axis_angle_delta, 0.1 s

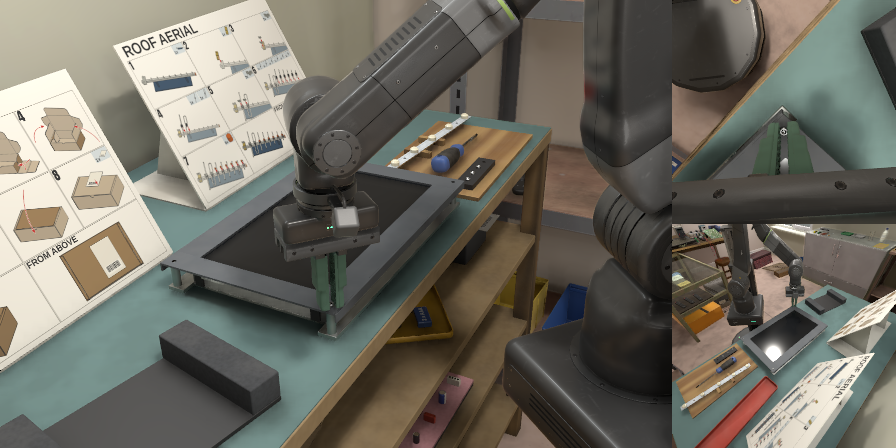R 198 354 58, 0 0 -100, 3 100 0, 7. Base. Camera -507 599 549, 83 -30 -47, -36 -93 -4

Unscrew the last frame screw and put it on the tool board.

position: 0.0 0.0 0.1; rotation: 0.00 0.00 1.00 29.0; gripper: 0.0
base: 0.0 0.0 0.0
